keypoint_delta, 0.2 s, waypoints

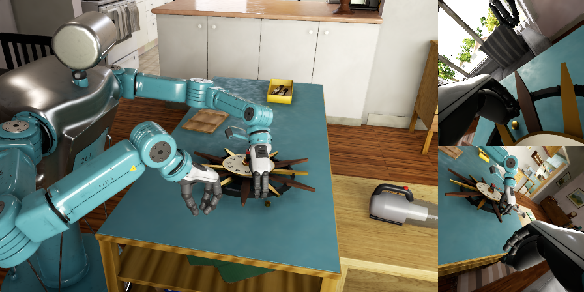R -35 504 661, 0 100 0, 84 0 54, 7, tips 15 36 124, 24 58 125, 6 57 125. L 116 607 869, 1 99 -10, -12 10 99, 1, tips 15 -38 124, 20 -55 125, 4 -55 125. Base. Camera 655, 1 47 88, 100 -1 0

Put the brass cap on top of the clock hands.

R499499501504501501497501496t500500500i500500500m500500500 L498498520500499496499500505t504472486i500520490m501511494 B500500500
